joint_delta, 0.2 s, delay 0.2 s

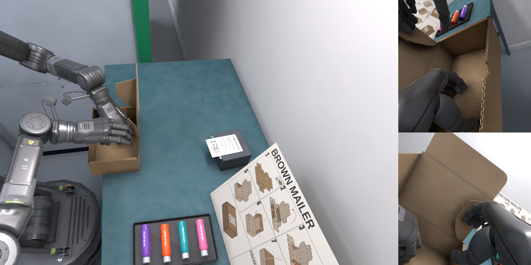R joints 55 36 -83 124 -6 -82 87, 462 -61 1004, 48 11 -87, 88 2 48, 60, tips 15 9 124, 21 83 125, 4 85 125, -13 85 122, -28 87 109. L joints 30 25 -44 101 47 -68 -13, 432 50 877, 0 0 -100, -52 85 0, 57, tips 15 -11 125, 21 -83 125, 4 -83 125, -12 -85 122, -28 -87 109. Torso joints 386. Base. Camera 555 -570 1671, 19 58 -79, 98 -20 9

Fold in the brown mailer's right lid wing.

R493344505363432331545501t500500500i501503500m500499500r500500500 L493500498491498511494502t500501500i500499500m500500500r500500500 T501 B500500500
